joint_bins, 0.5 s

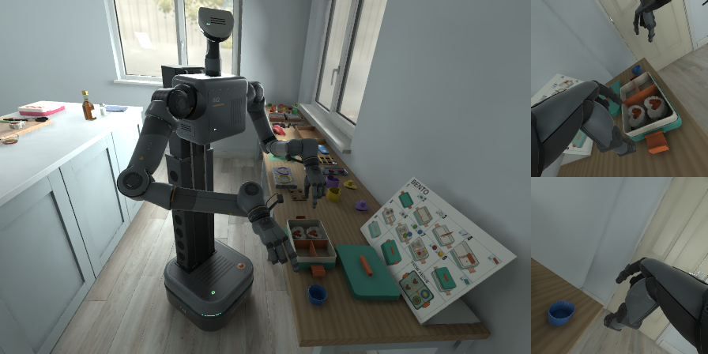R joints 9 46 -37 106 -23 -65 101, 612 -295 146, 51 -7 -86, 68 -58 45, 43, tips 17 6 124, 27 86 125, 6 44 75, -13 40 67. L joints 7 24 -29 120 25 -66 2, 520 68 136, 12 -11 -99, -76 63 -16, 49, tips 16 -2 123, 28 -91 125, 6 -44 75, -13 -40 67. Torso joints 707. Base. Camera 816 -767 669, -47 75 -46, 82 56 8

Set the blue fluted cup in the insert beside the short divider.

214 60 124 24 208 65 89 114 128 128 128 128 128 128 128 128 128 128 128 128 39 103 149 152 27 242 140 131 128 128 128 128 128 128 128 128 128 128 128 128 128 128 128 128
